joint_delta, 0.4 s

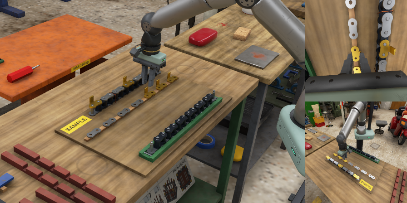R joints 6 44 -24 86 21 54 -89, 585 -221 84, 0 0 -100, 80 -60 0, 18. Torso joints 543. Camera 727 1237 887, -10 -85 -52, -99 7 8

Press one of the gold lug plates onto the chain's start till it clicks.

R525523507480503494484500
